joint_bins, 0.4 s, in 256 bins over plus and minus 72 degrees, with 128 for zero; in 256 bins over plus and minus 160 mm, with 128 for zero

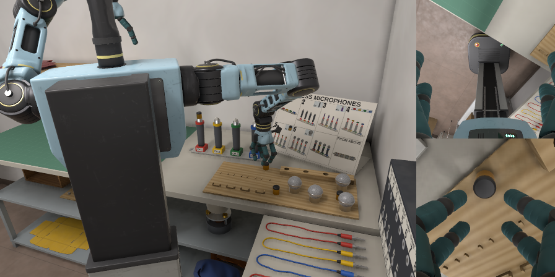R joints 85 87 -119 98 -95 57 -9, 362 -483 843, 0 1 -100, -93 -36 0, 34, tips 18 -25 131, 19 25 131, -19 25 131, -19 -25 131. L joints 144 -1 -128 49 -28 104 -52, 482 38 1339, 0 0 -100, 0 -100 0, 112, tips 19 66 131, 19 -66 131, -19 -66 131, -19 66 131. Torso joints 762. Base. Camera -713 -133 1441, 91 -11 -40, -14 -99 -6

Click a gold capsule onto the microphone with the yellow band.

123 123 126 123 129 120 129 76 128 128 128 128 128 128 128 128 128 128 128 128 128 128 128 129 128 128 128 255 128 128 128 128 128 128 128 128 128 128 128 128 128 128 128 128
